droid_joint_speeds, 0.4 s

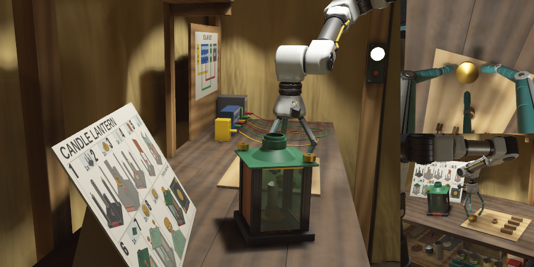R joints 85 42 -119 109 73 -61 91, 512 -180 62, 0 0 -100, 95 -31 0, 67, tips 0 -40 199, 34 20 199, -35 20 199. Torso joints 488. Camera 513 933 402, 21 -95 -22, -98 -21 0

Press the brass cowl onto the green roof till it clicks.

[-0.11, -0.07, -0.06, -0.15, -0.04, 0.14, -0.03, 0.67, 0.000, 0.012, 0.000, -0.011, -0.008, 0.000, 0.010, -0.006, 0.001, 0.000]
